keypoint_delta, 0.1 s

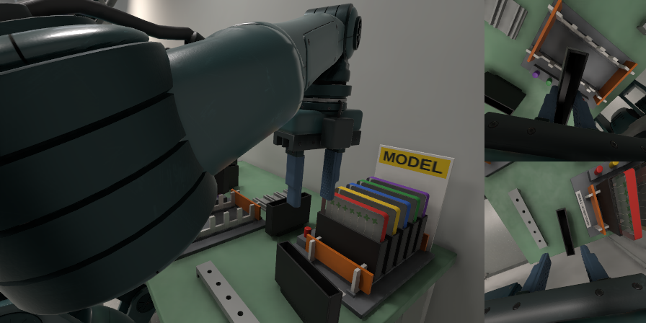R 102 145 329, -1 100 0, 91 1 41, 50. L -95 194 637, 0 100 0, -58 0 -82, 24. Base. Camera 358, 0 28 96, 100 -1 0

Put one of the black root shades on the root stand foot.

R500500500 L479505462510500521487501478 B500500500
